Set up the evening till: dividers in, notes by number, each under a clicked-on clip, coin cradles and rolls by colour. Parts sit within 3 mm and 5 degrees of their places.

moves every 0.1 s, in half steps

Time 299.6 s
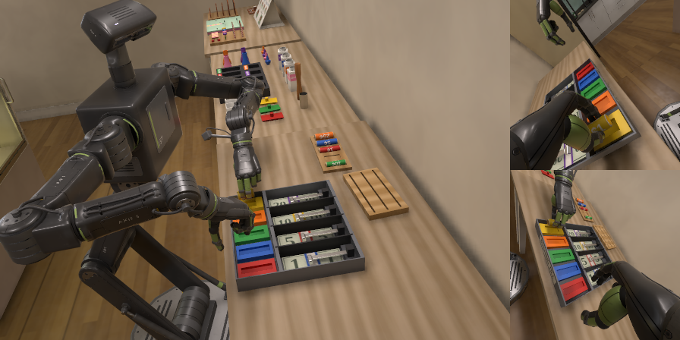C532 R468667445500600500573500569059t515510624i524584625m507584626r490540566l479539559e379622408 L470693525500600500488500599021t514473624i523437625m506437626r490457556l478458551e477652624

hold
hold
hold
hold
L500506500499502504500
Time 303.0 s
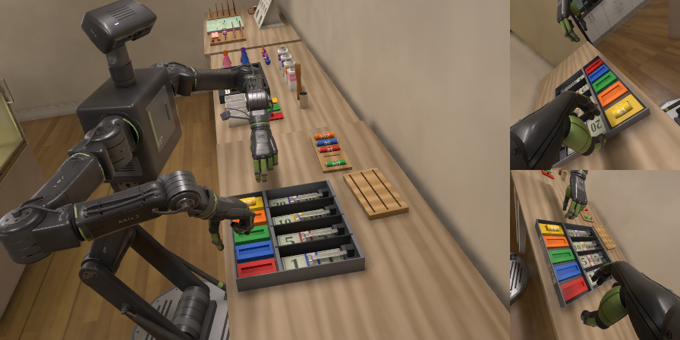C532 R468667445500600500573500569059t515510624i524584625m507584626r490540566l479539559e379622408 L485684537496600500490500600035t515479624i524428625m506428626r490460566l479461560e474644635

L577504572
L576504575
L574504577e478488533
L571506581501500497500e482484528
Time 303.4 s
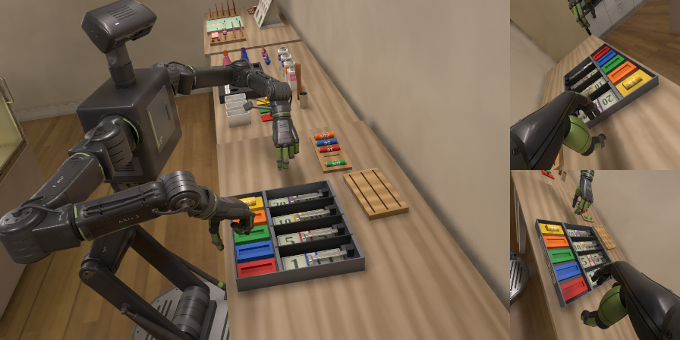C532 R468667445500600500572500569059t515510624i524584625m507584626r490540566l479539559e379622408 L501685553496600500490500600035t515479624i524428625m506428626r490460566l479461560e469641644

L569506581
L564506583
L561504587499500498500
L560504589
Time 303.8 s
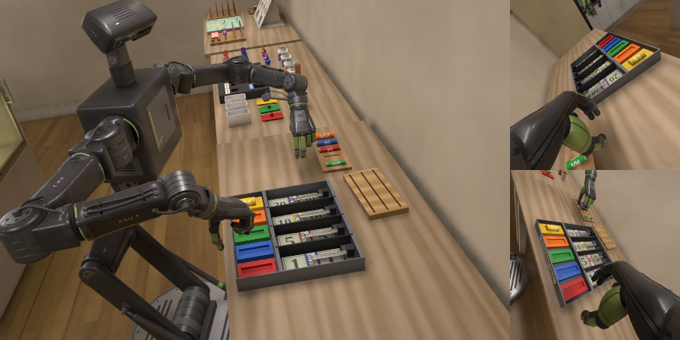C532 R468667445500600500573500569059t515510624i524584625m507584626r490540566l479539559e379622408 L516687571497600500490500600035t515479624i524428625m506428626r490460566l479461560e465640648

L558506592
L552508592501502497500
L549506595
L547504596501500497500e502494499
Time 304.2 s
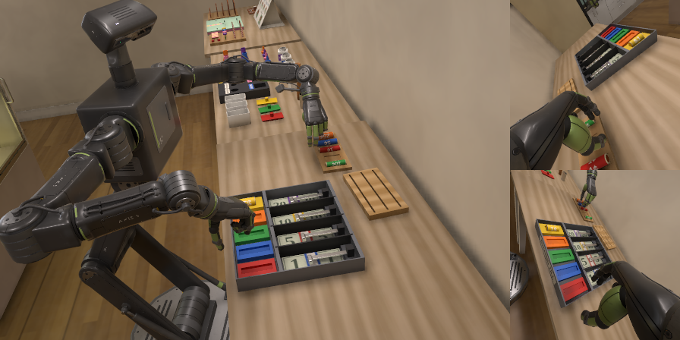C532 R468667445500600500573500569059t515510624i524584625m507584626r490540566l479539559e379622408 L528688591498600500491500600035t515479624i524428625m506428626r490460566l479461560e464640650

L543504597e506488498
L539506598
L536506600501500497500
L531504593
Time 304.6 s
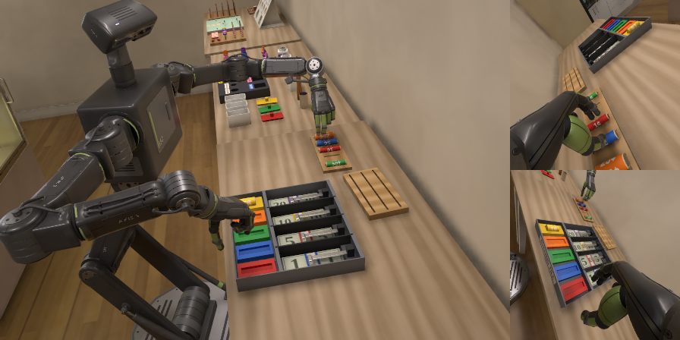C532 R468667445500600500573500569059t515510624i524584625m507584626r490540566l479539559e379622408 L536690610499600500491500600035t515479624i524428625m506428626r490460566l479461560e466639648

L526504584
L517502566
L510500541
L503500520
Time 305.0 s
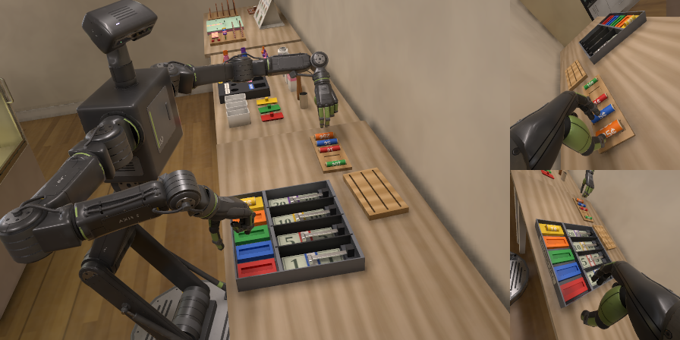C532 R468667445500600500573500569059t515510624i524584625m507584626r490540566l479539559e379622408 L542691627500600499491501600035t515479624i524428625m506428626r490460566l479461560e470638644

L500498506
hold
hold
hold
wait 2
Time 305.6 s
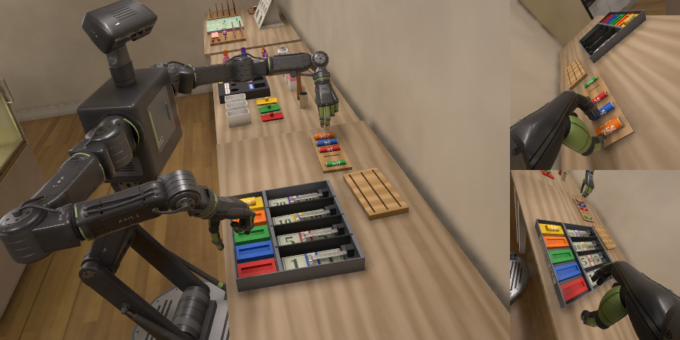C532 R468667445500600500573500569059t515510624i524584625m507584626r490540566l479539559e379622408 L542691628500600500491500600035t515479624i524428625m506428626r490460566l479461560e471638643

L497498499
hold
hold
L498498501
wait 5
L499514496499502498500
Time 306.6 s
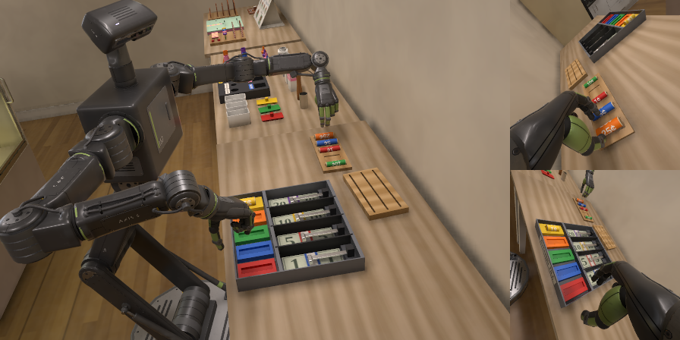C532 R468667445500600500572500569059t515510624i524584625m507584626r490540566l479539559e379622408 L542691628500600500491500600035t515479624i524428625m506428626r490460566l479461560e471638643

L497534492499504498500
L497550492
L497556497502502499500
L497546499
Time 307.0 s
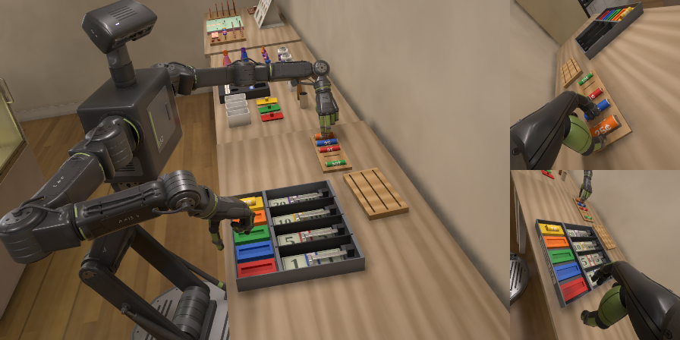C532 R468667445500600500573500569059t515510624i524584625m507584626r490540566l479539559e379622408 L542701626500600500493500600035t515479624i524428625m506428626r490460566l479461560e472642640

L497532499
L498514501
Lm500499500
Lt500496500i500504500m500505500
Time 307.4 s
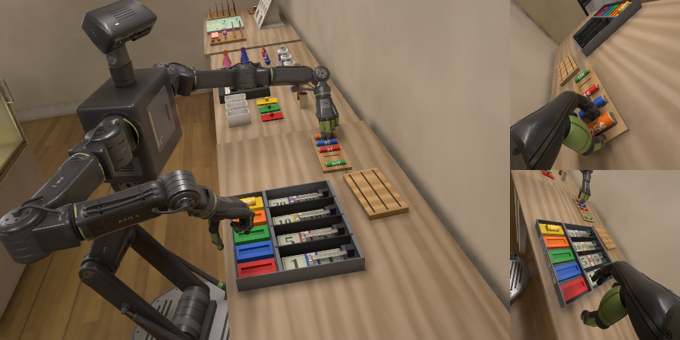C532 R467667445500600500572500569059t515510624i524584625m507584626r490540566l479539559e379622408 L542705626501600500493500600035t515479624i524428625m506430625r490460566l479461560e473644638

L497504499
Lt500496500i500504500
Lt500497500i500504500m500499500
Lt500496500i500504500
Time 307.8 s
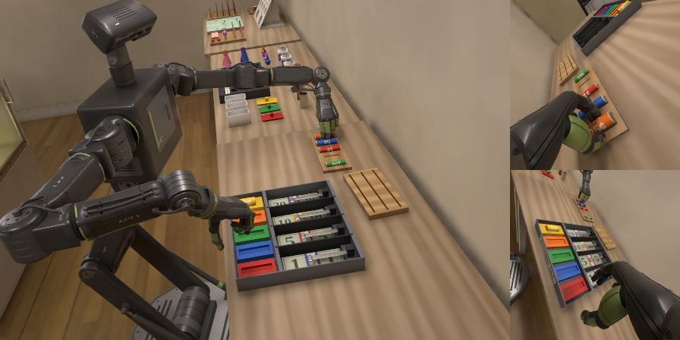C532 R468667445500600500572500569059t515510624i524584625m507584626r490540566l479539559e379622408 L542705626501600500493500600027t515476624i524433625m506435625r490460566l479461560e473644638

Li500504500
Lt500495500i500504500
Lt500495500i500504500
Lt500495500i500499500
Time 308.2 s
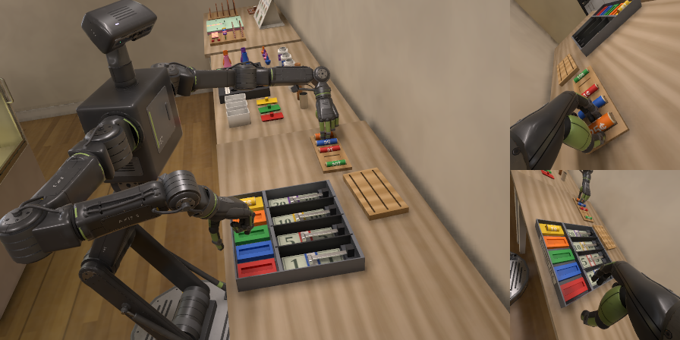C532 R468667445500600500572500569059t515510624i524584625m507584626r490540566l479539559e379622408 L542705626501600500493500600024t515474624i524436625m506435625r490460566l479461560e473644638

Lt500493499i499502500m500502500l500500499
Lt501483495i499507498m500507498r500500497l500500497
Lt503474491i498514496m500511496
Lt503473490i498515495m500511495r500500497
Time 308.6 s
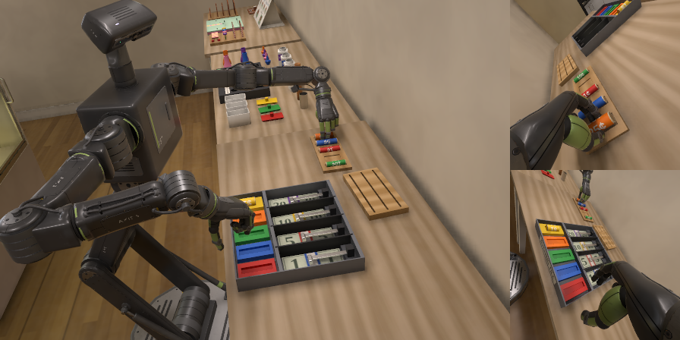C532 R468667445500600500573500569059t515510624i524584625m507584626r490540566l479539559e379622408 L542705626501600500494500600020t515471624i524437626m506436625r490460565l479460558e473644638

Lt503473490i498516494m499513495r500500497l501500498
Lr500500497l501499498
Lr500500497l501499498
Lr500500497l500500498
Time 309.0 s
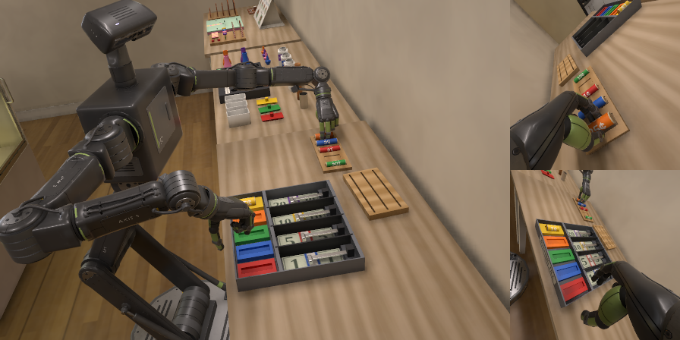C532 R468667445500600500572500569059t515510624i524584625m507584626r490540566l479539559e379622408 L542705626501600500494500600019t515471624i525438625m506437624r490460561l479460555e473644638

L497492503
L497478503m500512495r500499497l500500498
L498452501
L499426496e495466521
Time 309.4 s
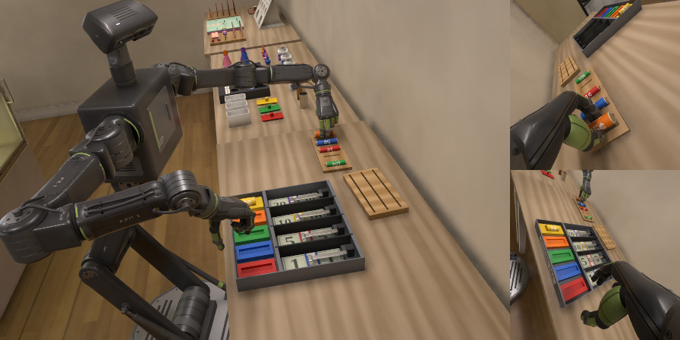C532 R468667445500600500573500569059t515510624i524584625m507584626r490540566l479539559e379622408 L542701626500600500494500600019t515471624i525438625m506437625r490459558l479460553e472642640

L492422477i497515495r499499499l500499498e489466527
L484438444e480484528
L476464415498498501500e482496526
L473486401t504472489r500498499l500499499
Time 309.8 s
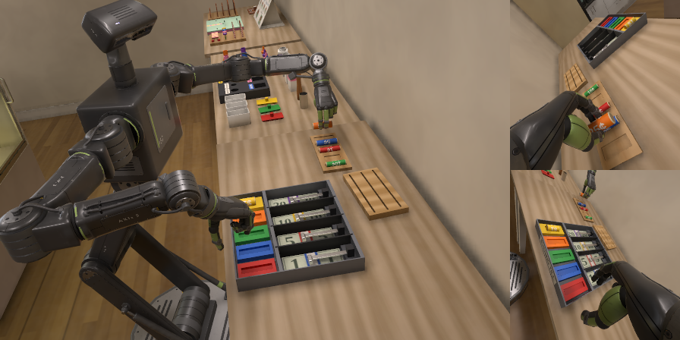C532 R467667445500600500572500569059t515510624i524584625m507584626r490540566l479539559e379622408 L540689618501600501493499600019t515471624i524438625m506437625r490459557l478459551e468638647

L470496398
L467500397
L466500400
L462500401500498500500
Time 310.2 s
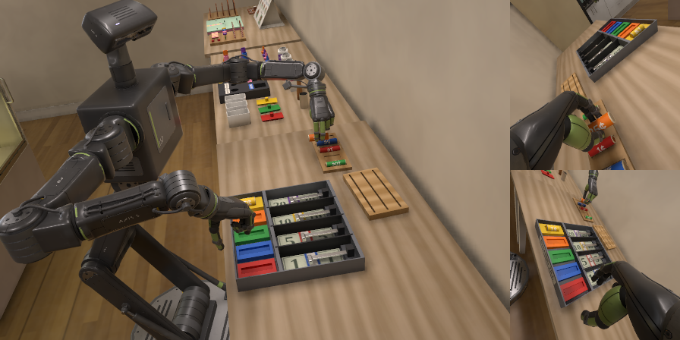C532 R468667445500600500573500569059t515510624i524584625m507584626r490540566l479539559e379622408 L534689596500600500493500600019t515471624i524437626m506437625r490457556l478458551e466640647

L458500400e506502492
L454500402
L451500405
L447502406498498501500
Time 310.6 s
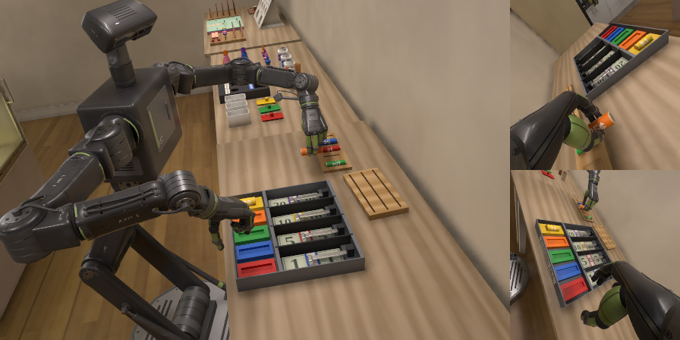C532 R468667445500600500572500569059t515510624i524584625m507584626r490540566l479539559e379622408 L524690572500600501492499600019t515471624i524437626m506437625r490457556l478458551e468641644

L446500409
L443500412
L439500413e520504472
L437500414e523500469
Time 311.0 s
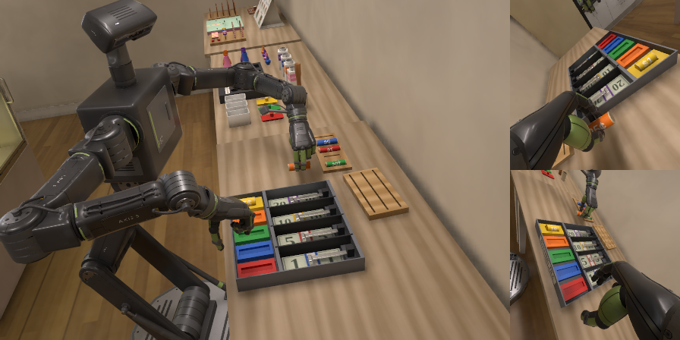C532 R468667445500600500572500569059t515510624i524584625m507584626r490540566l479539559e379622408 L512691552500600501491500600019t515471624i524437626m506437625r490457556l478458551e472643639

L434498417500498500500e523506462
L431500421e521514458
L427500422e522514454
L426500424e520516450
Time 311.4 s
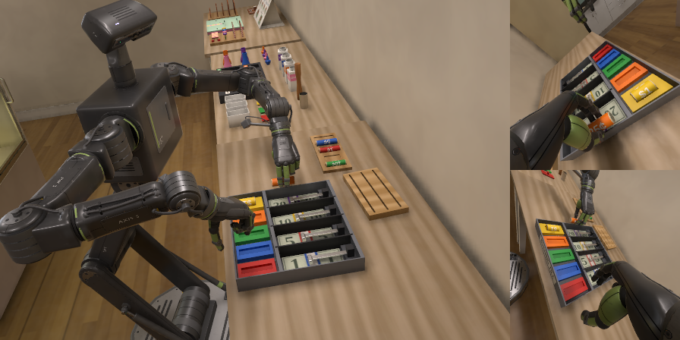C532 R468667445500600500573500569059t515510624i524584625m507584626r490540566l479539559e379622408 L497692533500600501490499599019t515471624i524437626m506437625r490457556l478458551e477645630

L424498425498498501500e520516444
L423502428
L426500429t505473490i497516494
L430498436
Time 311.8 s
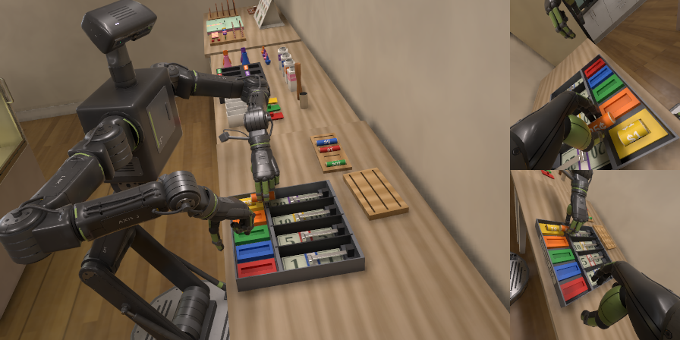C532 R468667445500600500573500569059t515510624i524584625m507584626r490540566l479539559e379622408 L481692517500600500489500599019t515471624i524437626m506437625r490457556l478458551e481649616

L441498449
L457498464
L474498480
L489498493
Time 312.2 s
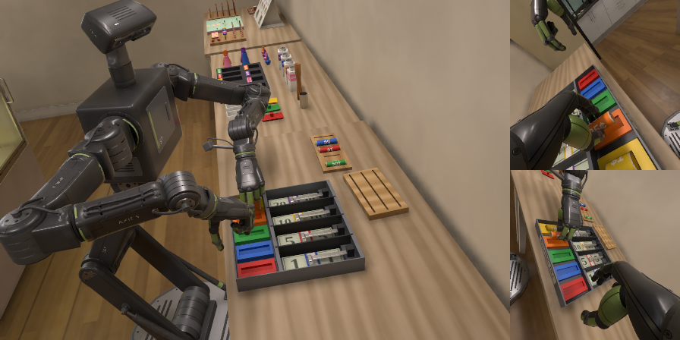C532 R468667445500600500573500569059t515510624i524584625m507584626r490540566l479539559e379622408 L472693508500600500489500599019t516471624i524437626m506437625r490457556l478458551e482652606

hold
hold
hold
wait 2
L499496504
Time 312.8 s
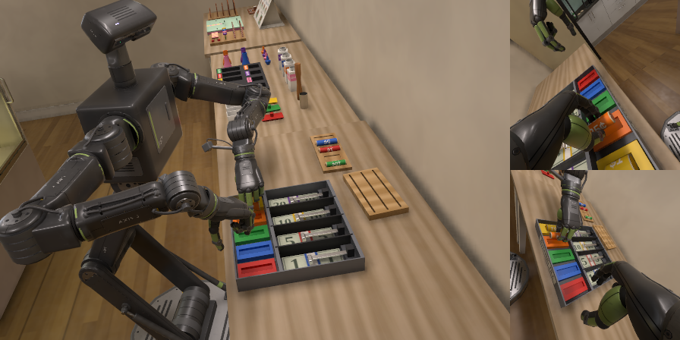C532 R468667445500600500572500569059t515510624i524584625m507584626r490540566l479539559e379622408 L472693507500600500489500599019t516471624i524437626m506437625r490457556l478458551e482653606

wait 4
Lt503473490
hold
hold
L498508501
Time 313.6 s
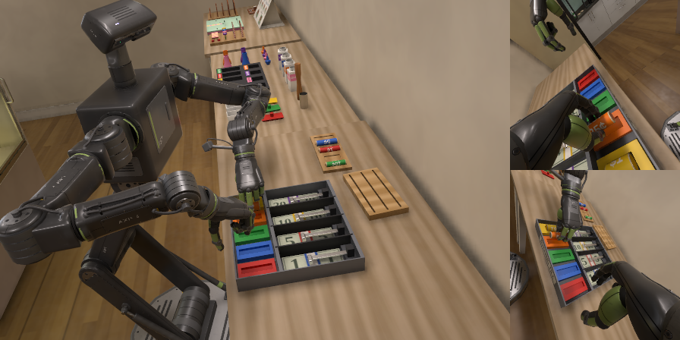C532 R468667445500600500573500569059t515510624i524584625m507584626r490540566l479539559e379622408 L472693508500600500489500599019t516471624i524437626m506437625r490457556l478458551e482652606

L498518501502502499500
L498524501
L498524501
L498520501
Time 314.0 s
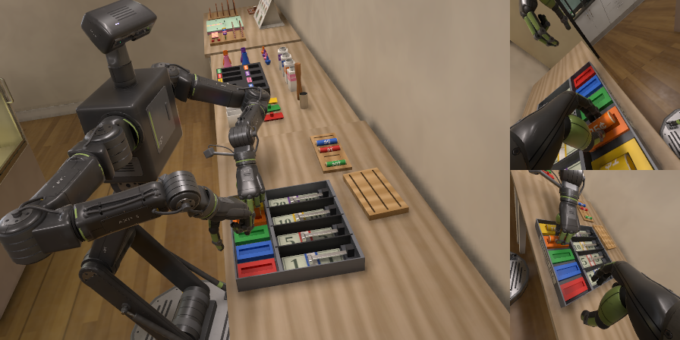C532 R468667445500600500573500569059t515510624i524584625m507584626r490540566l479539559e379622408 L472698507500600501490499599019t516471624i524437626m506437625r490457556l478458551e481655606

L499516503499500498500t502479493i498512496m499509497
L499508503t500493498i499504499m500503499
Lt500501500i500499500m500499500
Lt500503500i500497500m500497500
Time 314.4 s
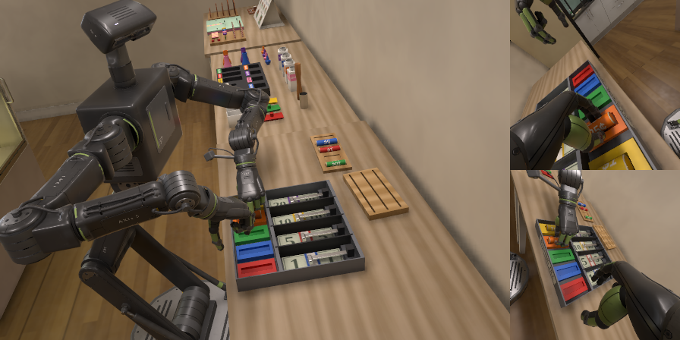C532 R468667445500600500572500569059t515510624i524584625m507584626r490540566l479539559e379622408 L472700507501600501490499599022t515473625i524437626m506436625r490457556l478458551e481656606

Lt501504500i500494500m500495500
Lt500504500i500492500m500494500r500502503l500502504
Li500495500m500496500r500503504l500501503
Lt499501500r500501505l501502506
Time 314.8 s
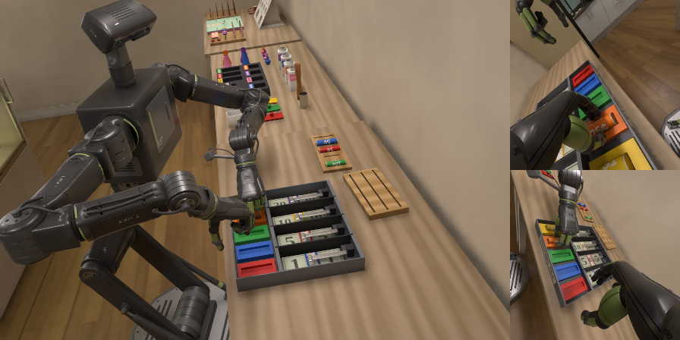C532 R468667445500600500572500569059t515510624i524584625m507584626r490540566l479539559e379622408 L472700507501600501490499599032t516477625i524430625m506430625r490459558l478459553e481656606

Lr500501503
Lt500499500l500500503
Lt500499500r500500502l500500502
Li500501500r500500502l500500502
Lr500500502
Lr500500502
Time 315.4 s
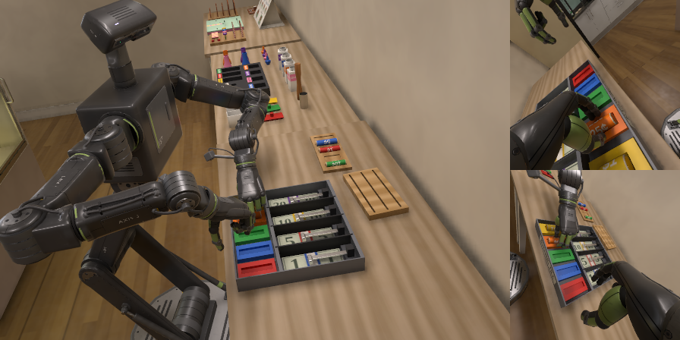C532 R468667445500600500572500569059t515510624i524584625m507584626r490540566l479539559e379622408 L472700507501600501490499599031t515476624i524430625m506430625r490459563l478460558e481656606

Lr500500502
Lr500500502l501501501
L499488503
L499474503
L499458503
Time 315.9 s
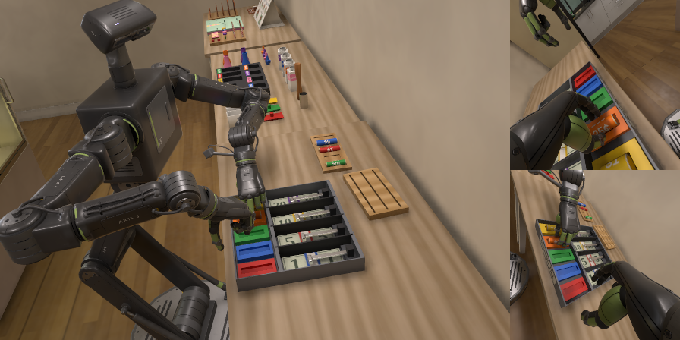C532 R468667445500600500572500569059t515510624i524584625m507584626r490540566l479539559e379622408 L472697507501600501490499599031t515476624i524431625m506430625r490460566l479461560e481655606

L496448501
L498440501
L499438503e516460492
L499450503
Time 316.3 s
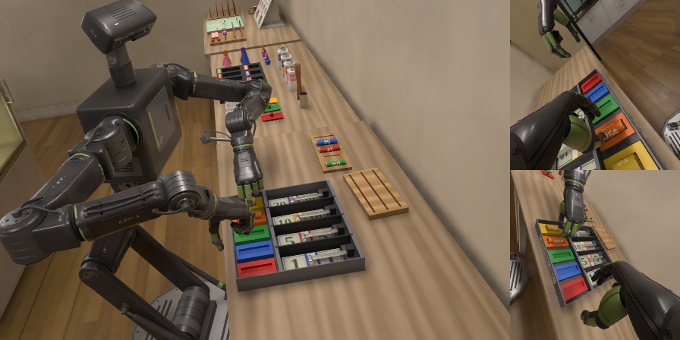C532 R468667445500600500572500569059t515510624i524584625m507584626r490540566l479539559e379622408 L472685507501600501490499599031t515476624i524431625m506430625r490460566l479461560e484648605

L499466503
L497482503
hold
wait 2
Lt500501500i500498500m500501500
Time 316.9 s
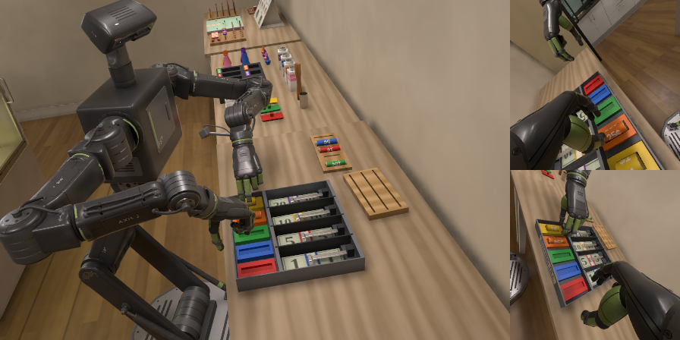C532 R468667445500600500572500569059t515510624i524584625m507584626r490540566l479539559e379622408 L472682507501600501490499599031t515476624i524431625m506430625r490460566l479461560e485646604

Lt500508501i499489502m499508496
Lt499521502i496476502m499519479
Lt500530500i493470499m500525460
Lt500528497i493476496m500517458
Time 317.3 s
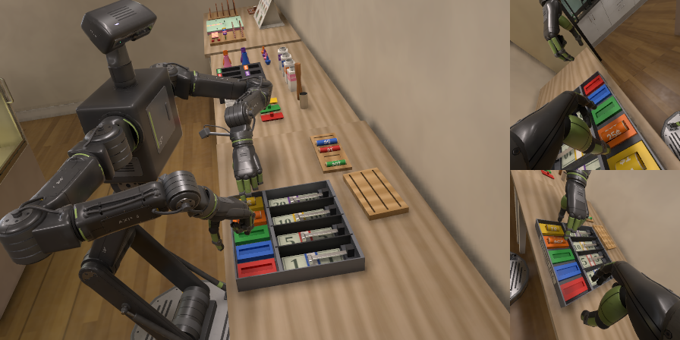C532 R468667445500600500572500569059t515510624i524584625m507584626r490540566l479539559e379622408 L472682507501600501490499599052t514495627i520407628m505450604r490460566l479461560e485646604

Li495487496m501505475
Lm501502491
Lm500500495
hold
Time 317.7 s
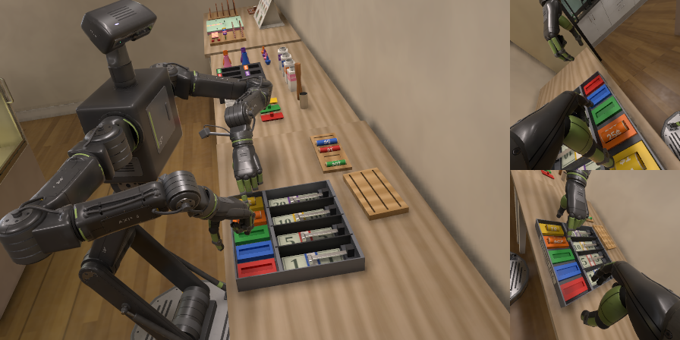C532 R468667445500600500572500569059t515510624i524584625m507584626r490540566l479539559e379622408 L472682507501600501490499599070t515512623i515397625m506457576r490460566l479461560e485646604

hold
Lm500500499
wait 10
L511500513t500490502i499506501
L527502529t500484501i499512501
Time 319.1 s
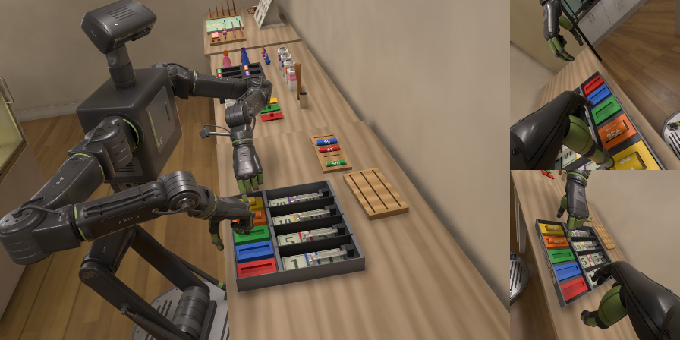C532 R468667445500600500572500569059t515510624i524584625m507584626r490540566l479539559e379622408 L473682508501600501490499599068t515510623i515399625m506456574r490460566l479461560e485646606

L547504547t500485499i500511500
L563506563t500489495
L574508571t500490488i500506490
L578508576t501489484i501511482
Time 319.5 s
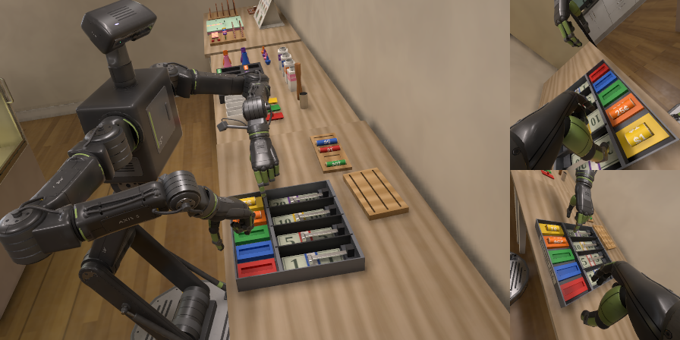C532 R468667445500600500572500569059t515510624i524584625m507584626r490540566l479539559e379622408 L486683520501600501490499599042t515492620i515412624m506456574r490460566l479461560e482645619

L579508578500502500500t501490487i501510484
L579510578t501488492i501509490
L581508577t501490498i501510498
L581508577t501495499i501507499
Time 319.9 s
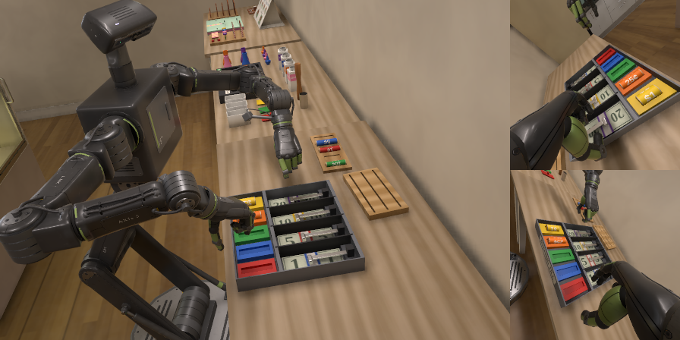C532 R468667445500600500572500569059t515510624i524584625m507584626r490540566l479539559e379622408 L503686537501600501491499600021t516478606i516426608m506456574r490460566l479461560e477644631

L581508577t500499500i500505500
L579510578t500501500i501503500
L580510580i500503500e493492515
L579510578t500497500
